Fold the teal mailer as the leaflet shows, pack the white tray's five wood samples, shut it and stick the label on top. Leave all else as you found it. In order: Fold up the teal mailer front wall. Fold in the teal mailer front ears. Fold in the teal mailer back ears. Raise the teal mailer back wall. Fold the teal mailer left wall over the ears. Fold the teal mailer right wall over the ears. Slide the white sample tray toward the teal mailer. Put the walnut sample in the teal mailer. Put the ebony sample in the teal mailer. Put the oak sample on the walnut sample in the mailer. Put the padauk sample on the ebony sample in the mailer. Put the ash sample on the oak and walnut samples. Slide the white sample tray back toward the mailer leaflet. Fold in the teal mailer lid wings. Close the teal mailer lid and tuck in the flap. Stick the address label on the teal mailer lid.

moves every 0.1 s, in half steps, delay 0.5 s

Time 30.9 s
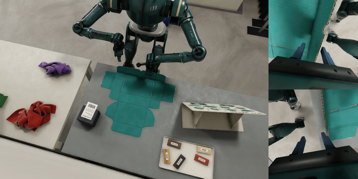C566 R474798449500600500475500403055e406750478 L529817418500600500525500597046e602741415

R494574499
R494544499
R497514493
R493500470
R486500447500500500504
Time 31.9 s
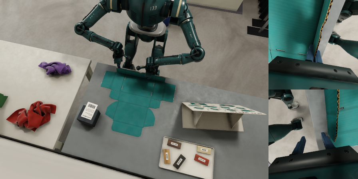C566 R471816443500600501476501403059e407755481 L529819416500600500525500597003e601741415

R546500460500500500503
R553500467500500500503
R554500477498500499476e542502462
R550500491
R545500499500500500465
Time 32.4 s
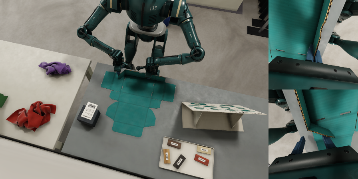C566 R475816427500600501476501403059e415756471 L529819416500600500524500597003e601742415

R539500505
R531500507498500499471
R520498510
R514498511 L496500502
R509500505500500500500
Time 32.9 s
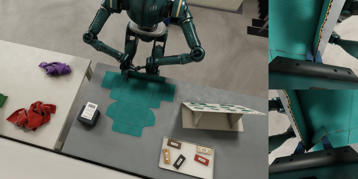C566 R488816422500600501476501403039e426757462 L529819416500600500524500597003e602741415

L497500501500502500521
L497500501
hold
hold
hold
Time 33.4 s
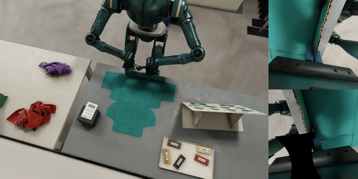C566 R493816424500600500476500403010e428758461 L529819416500600500524500597003e602741415

hold
L500496500500500500509
L500480500
L502462501500500500518
L512452500
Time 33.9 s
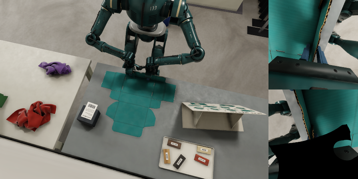C566 R494816424500600500476500403010e428758461 L529819416500600500525500597024e601742415

L523448500
L530446497
L533450499500500500493
L549470509
L564488514e564480530
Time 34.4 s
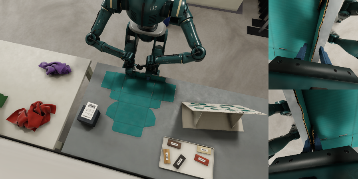C566 R493816424500600500476500403010e428758461 L530812416500600500525500597050e603738415

L574498517e570480538
L573500519
R500500500 L573500519
L569504517
L543526510
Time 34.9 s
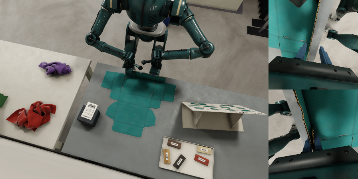C566 R493816424500600500476500403010e428759461 L542802418500600499525501597043e616732420

L514550504
L500562500
L500558500
L501534498
L500512500
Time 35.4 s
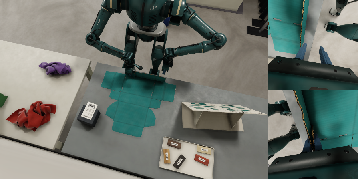C566 R494816424500600500476500403010e428758461 L560804422500600499525501597043e632729432

hold
hold
L501500491500498500512
L497500477500498500513
L487500459
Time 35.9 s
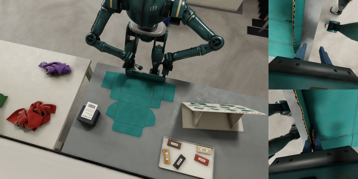C566 R493816424500600500476500403010e428758461 L560816422500600500525500597043e630734431

L477498449
L465498450e463498468
L454500460500502500503
R502500501500498500497 L444500473
R502500501 L439500484500500500497
L441500497
